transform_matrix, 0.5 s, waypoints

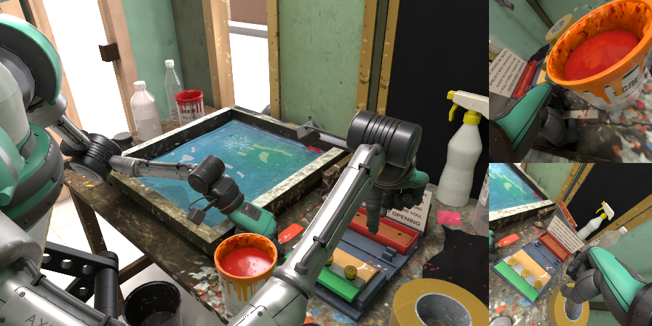R 599 -164 196, -1 1 -100, 78 62 0, 18, tips 15 23 124, 15 70 126, 6 43 74, -10 40 66, -22 39 59. L 447 9 -2, 0 0 -100, -81 59 0, 14, tips 17 -26 106, 18 -66 107, 7 -43 74, -10 -40 66, -21 -39 59. Base. Camera 277 -567 597, 22 83 -51, 95 -30 -7
right matrix: -0.621 0.784 -0.006 0.599 0.784 0.621 0.008 -0.164 0.010 0.001 -1.000 0.196; gripper: 0.018; thumb: 0.015 0.023 0.124; index: 0.015 0.070 0.126; middle: 0.006 0.043 0.074; ring: -0.010 0.040 0.066; little: -0.022 0.039 0.059
left matrix: -0.587 -0.810 -0.004 0.447 -0.810 0.587 -0.004 0.009 0.006 0.000 -1.000 -0.002; gripper: 0.014; thumb: 0.017 -0.026 0.106; index: 0.018 -0.066 0.107; middle: 0.007 -0.043 0.074; ring: -0.010 -0.040 0.066; little: -0.021 -0.039 0.059
base: 0.000 0.000 0.000

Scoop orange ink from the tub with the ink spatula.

right matrix: -0.621 0.784 -0.006 0.599 0.784 0.621 0.008 -0.164 0.010 0.000 -1.000 0.196; little: -0.021 0.039 0.059
left matrix: -0.849 -0.529 -0.002 0.448 -0.529 0.849 0.001 0.006 0.001 0.002 -1.000 0.000; gripper: 0.010; thumb: 0.017 -0.029 0.105; index: 0.018 -0.064 0.108; ring: -0.010 -0.041 0.065
